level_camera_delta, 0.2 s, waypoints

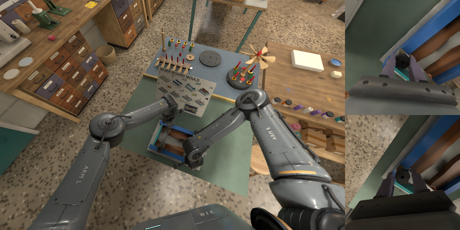R 102 784 18, 0 100 0, -51 0 86, 45. L -21 785 265, 0 100 -1, 29 0 -96, 36. Base. Head -12 67. Camera 1706, 0 92 39, 100 0 0

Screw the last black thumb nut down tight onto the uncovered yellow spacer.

R499500502500445500500 L500499501501502500490 B500500500
